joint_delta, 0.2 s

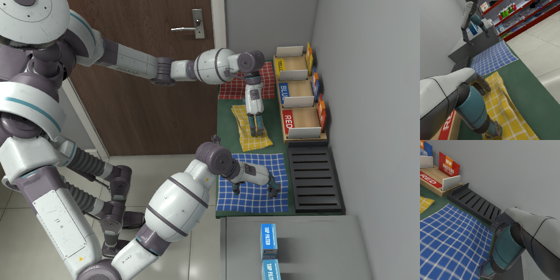R joints 72 48 -45 116 37 -83 49, 732 -217 91, 1 1 -100, 100 0 1, 90, tips 22 2 153, 30 113 155, 6 113 154. L joints 63 26 -23 92 67 -91 -49, 742 144 21, 1 0 -100, -19 98 0, 90, tips 22 -2 153, 30 -113 155, 6 -113 154. Torso joints 423. Base. Camera 689 -820 1125, -8 62 -78, 100 3 -8

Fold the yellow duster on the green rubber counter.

R500500500499500500500499t500500500i500500500m500500500 L499499499497499502498499t500500500i500500500m500501500 B500500500
